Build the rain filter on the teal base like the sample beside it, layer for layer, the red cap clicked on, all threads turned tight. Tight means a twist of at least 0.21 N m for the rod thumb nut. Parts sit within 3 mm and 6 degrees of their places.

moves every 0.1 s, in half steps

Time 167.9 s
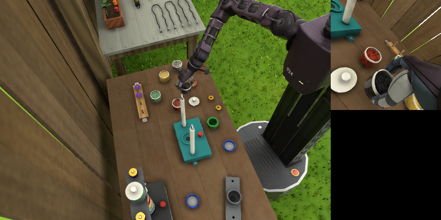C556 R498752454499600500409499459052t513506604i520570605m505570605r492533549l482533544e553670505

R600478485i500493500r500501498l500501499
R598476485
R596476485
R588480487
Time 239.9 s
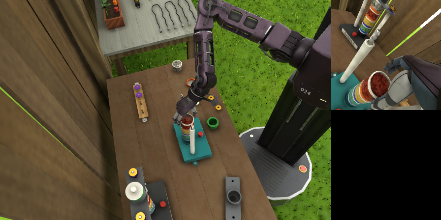C556 R493714381500600500411500455071t512497604i520581606m506581605r491534549l481534545e522634449

R462462504r500498504l501499505e512460494
R432472511r500500504e506468486
R412486519l501499503e500478482
R414502531t501501500r500501503e496490484
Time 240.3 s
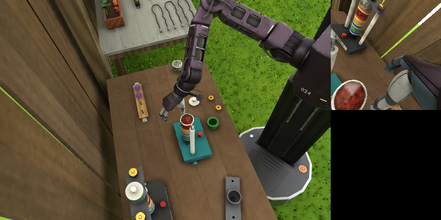C556 R478709385501600500411501454073t512496604i520582606m506582605r492534554l482533549e523627446

R428512545500502502500r500500502l500500501e498500494
R459522560l500500501
R487528574
R513536586
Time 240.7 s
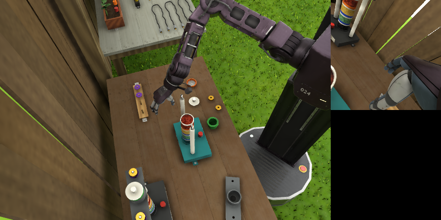C556 R470714398500600500411500455072t513497604i520582606m506582605r492534555l482533550e524629449

R529542592
R541544590
R545544588502502500500
R547546586
